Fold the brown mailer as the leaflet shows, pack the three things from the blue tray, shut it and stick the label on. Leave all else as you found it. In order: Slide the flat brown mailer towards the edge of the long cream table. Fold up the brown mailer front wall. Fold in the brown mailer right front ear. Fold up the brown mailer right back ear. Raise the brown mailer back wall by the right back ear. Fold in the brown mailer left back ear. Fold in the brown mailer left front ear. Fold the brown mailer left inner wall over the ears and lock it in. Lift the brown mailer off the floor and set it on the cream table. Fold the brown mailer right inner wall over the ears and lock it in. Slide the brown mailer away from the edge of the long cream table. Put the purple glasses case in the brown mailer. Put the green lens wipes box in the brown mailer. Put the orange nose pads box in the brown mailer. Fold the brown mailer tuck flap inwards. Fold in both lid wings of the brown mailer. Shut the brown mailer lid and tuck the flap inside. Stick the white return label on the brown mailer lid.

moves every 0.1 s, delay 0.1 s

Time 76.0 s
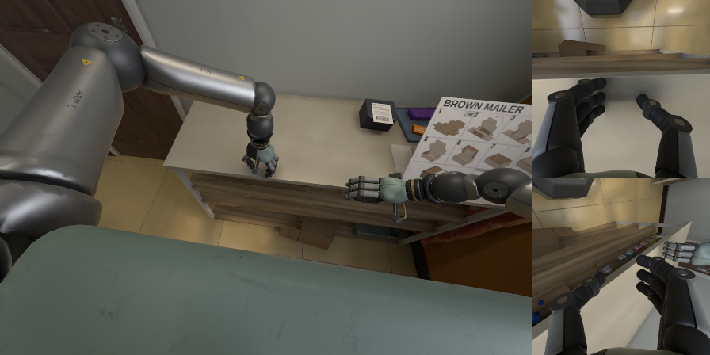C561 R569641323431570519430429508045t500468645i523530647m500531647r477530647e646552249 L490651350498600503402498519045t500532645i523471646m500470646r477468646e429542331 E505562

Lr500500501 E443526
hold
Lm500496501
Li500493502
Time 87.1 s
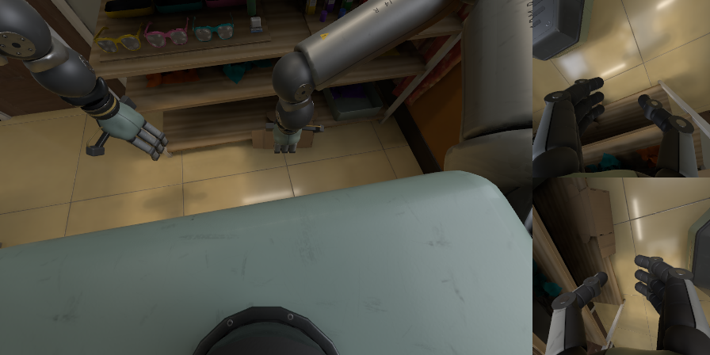C568 R516632339499594534502534406039t500471645i523528647m500528647r477528647e575526337 L420614320500600500406500534050t500535645i523466647m500467647r477467646e370520272 E490569

hold
R500502500e501504500 L501502500e501503501
R500508500e501509500 L501507500e501508501
R501514499e500515500 L501513499e500515501
R501519499e500520500 L500519499e500520501
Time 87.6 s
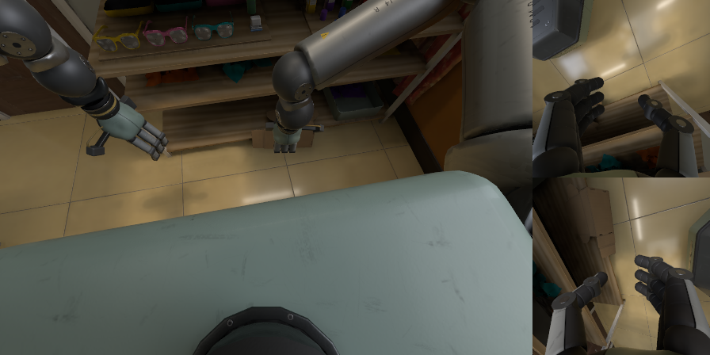C568 R516632340499594534502534406039t500471645i523528647m500528647r477528647e575526337 L420614320500600500406500534050t500535645i523466647m500467647r477467646e370520272 E490569

R501524499e500525501 L500524499e500523502
R500524500e500524501 L501524500e501522502
R500522500e500523500 L501522500e501522502
R501522499e500524500 L500522500e500523501
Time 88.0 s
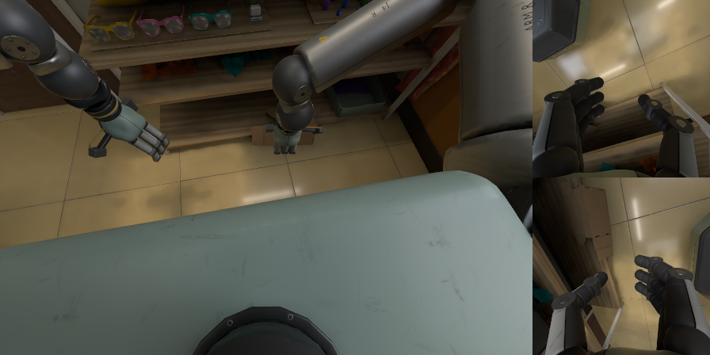C568 R516633339499594534502534406039t500471645i523528647m500528647r477528647e574527337 L420615320500600500406500534050t500535645i523466647m500467647r477467646e370521272 E490569

R501522499e500523500 L500521499e500522501
R500520500e500521500 L501519499e500521501
R500518500e500520500 L501518500e500520501
R500518499e501520500 L500518500e501519501
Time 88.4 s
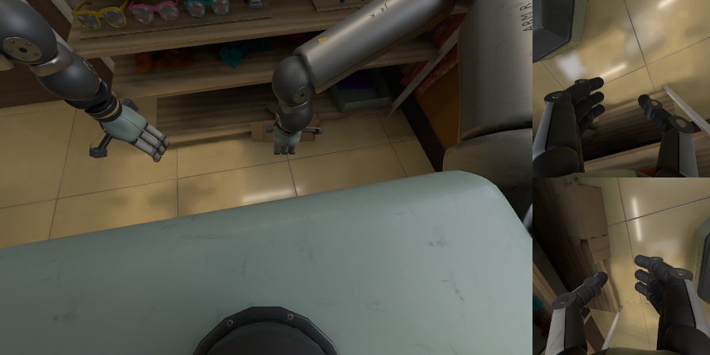C568 R516634339499594534502534406039t500471645i523528647m500528647r477528647e574528337 L420616320500600500406500534050t500535645i523466647m500467647r477467646e370521272 E490569

R501520499e500521500 L500519500e501520501
R501519500e501520500 L501519499e500521501
R500518500e501519500 L501518499e500520501
R500518500e500520500 L500518500e501519501
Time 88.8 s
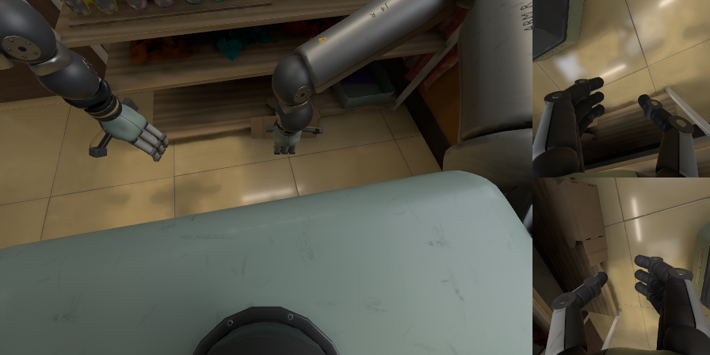C568 R516634339499594534502534406039t500471645i523528647m500528647r477528647e574527337 L420615320500600500406500534050t500535645i523466647m500467647r477467646e370521272 E490569

R500519499e500521500 L500519500e501520501
R500519499e501521500 L500519499e500521500
R500514500e501517499 L500514499e500518499
R501507500 L501507500e501511500
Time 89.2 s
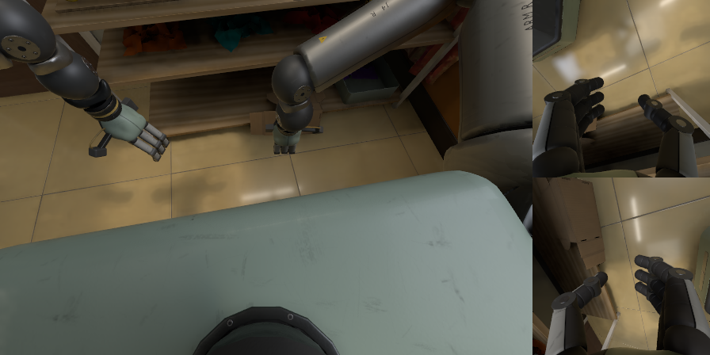C568 R516633339499594534502534406039t500471645i523528647m500528647r477528647e574527337 L420615320500600500406500534050t500535645i523466647m500467647r477467646e370521272 E490569

hold
hold
hold
hold
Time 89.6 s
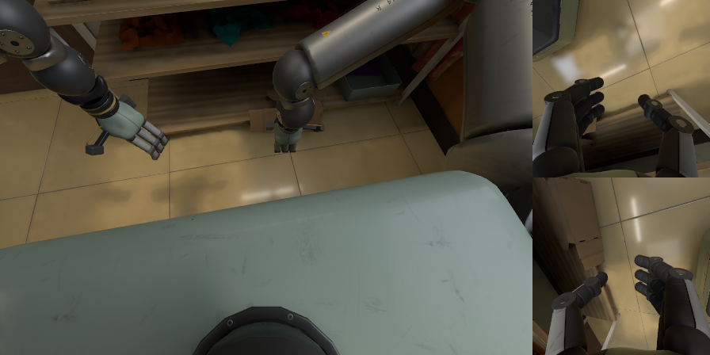C568 R516631340499594534502534406039t500471645i523528647m500528647r477528647e575526337 L420613321500600500406500534050t500535645i523466647m500467647r477467646e370520272 E490569

hold
R497509520499500500500m500499500r500499500
R494518541497500500500t500505499i500497499m500496499r500497499
R495521549496500500500t500501500i500499500m500498500r500499500
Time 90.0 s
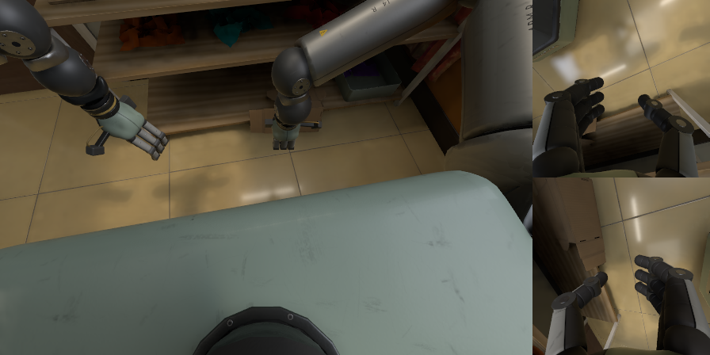C568 R515634346499594533502533406039t500471645i523528647m500527647r477527647e576527337 L420613321500600500406500534050t500535645i523466647m500467647r477467646e370520272 E490569

R495520549496499500500t500505499i500497499m500497499r500497499e500512502
R495519548496499500500t500500501i500500501m500501500r500500501
R494520549497499500500m500501500
R494521549497500500500
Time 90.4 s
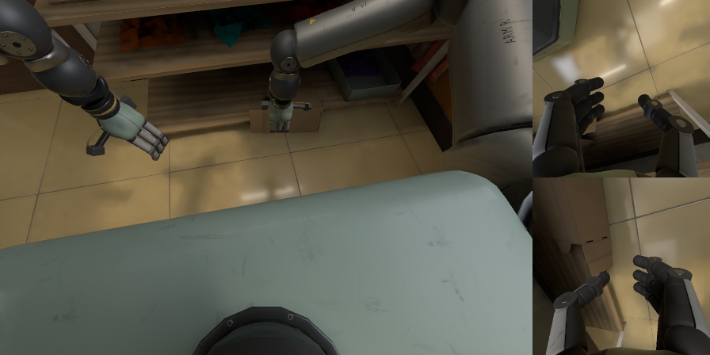C568 R512644367500596526503526404034t500474645i523526647m500525646r477526647e575534338 L420614320500600500406500534050t500535645i523466647m500467647r477467646e370520272 E490569

R494521548497500501500t500499500
R494522547497500501500
R494526546498500500500
R494531542
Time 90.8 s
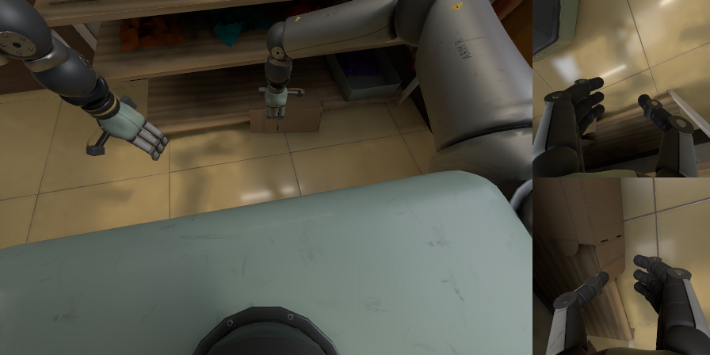C568 R509654387499598521503521402036t500472645i523526647m500526646r477526647e566542340 L420614320500600500406500534050t500535645i523466647m500467647r477467646e370520272 E490569

R494532536
R497520521
R499506507501500500500 L500499499
hold
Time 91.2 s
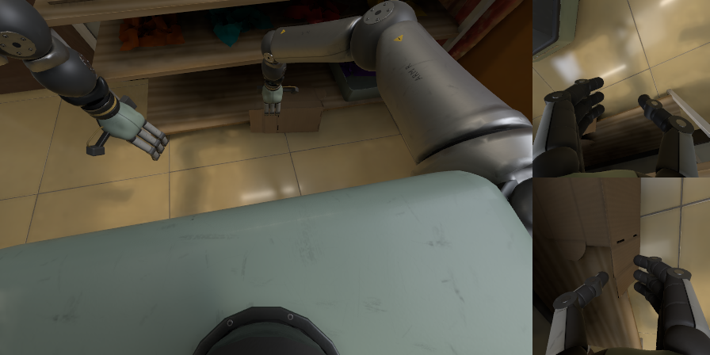C568 R507664399500598520504520402036t500472645i523526647m500526646r477526647e553554339 L420614320500600500406500534050t500535645i523466647m500467647r477467646e370520272 E490569

R500499500
hold
hold
R501507505499500500500
R502516511
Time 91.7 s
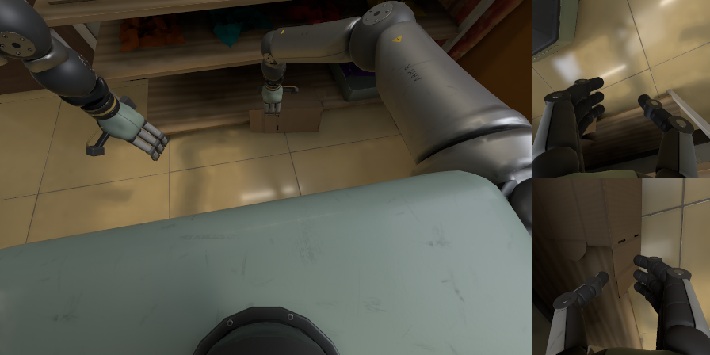C568 R507664400500598521504521402036t500472645i523526647m500526646r477526647e552554339 L420614320500600500406500534050t500535645i523466647m500467647r477467646e370520272 E490569

R502520512
R503519510499500500500
R502517505
R501516500
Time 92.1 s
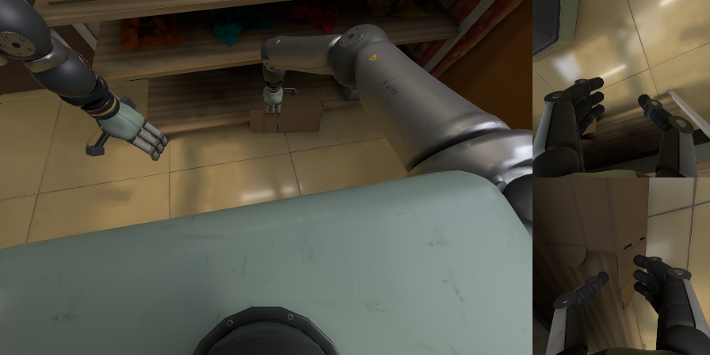C568 R508672404500598519504519402036t500472645i523526647m500526646r477526647e544562337 L420614320500600500406500534050t500535645i523466647m500467647r477467646e370520272 E490569

R501515497
R501514496
R500508497
hold
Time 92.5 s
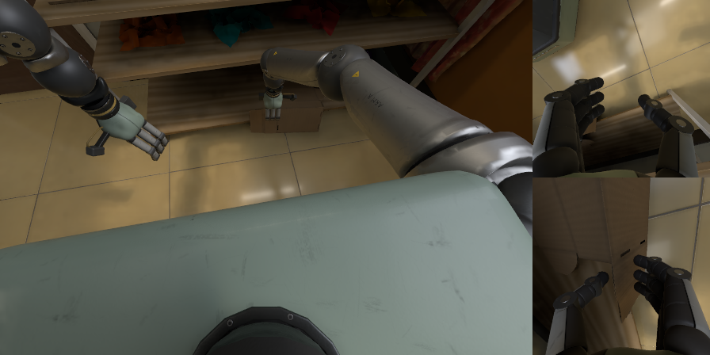C568 R508679404500598519504519402036t500472645i523526647m500526646r477526647e540569334 L420614320500600500406500534050t500535645i523466647m500467647r477467646e370520272 E490569

hold
hold
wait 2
R502499500
hold
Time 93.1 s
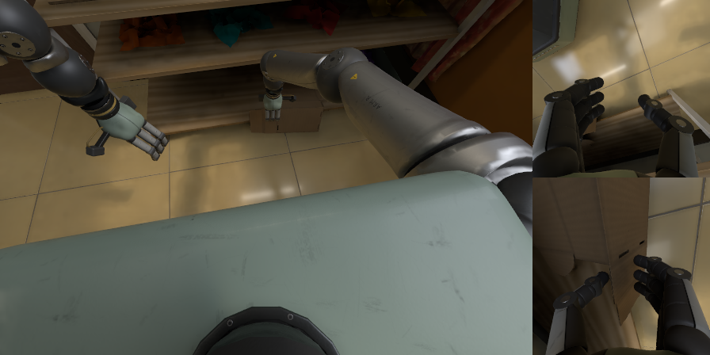C568 R508680404500598519504519402036t500472645i523526647m500526646r477526647e540569334 L420614320500600500406500534050t500535645i523466647m500467647r477467646e370520272 E490569

R501499499
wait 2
Rt500502500i500497499m500499500r500497499
Rt500505500i500494499m500496500r500494499
hold
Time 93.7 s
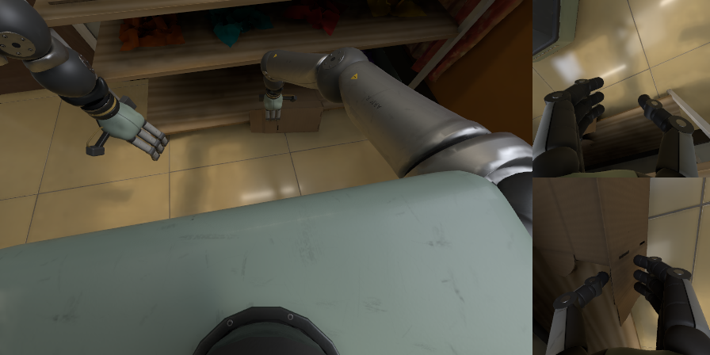C568 R509680404500598519504519402035t500472645i523526647m500526646r477526647e540569334 L420614320500600500406500534050t500535645i523466647m500467647r477467646e370520272 E490569

Rt500505500i500495500m500496500r500495500
Rt500505500i500496500m500496500r500496500
Rt500505500i500496500m500496500r500496500
Rt500505500i500496500m500496500r500496500
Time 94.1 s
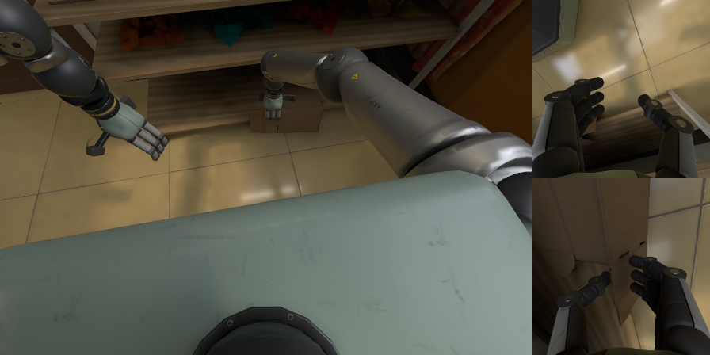C568 R509680404500598519504519402025t500478645i523520646m500521646r477519646e540569334 L420614320500600500406500534050t500535645i523466647m500467647r477467646e370520272 E490569

Rt500505500i500496500m500496500r500496500
Rt500505500i500496500m500496500r500496500
Rt500505500i500496500m500496500r500496500
Rt500505500i500496500m500496500r500496500
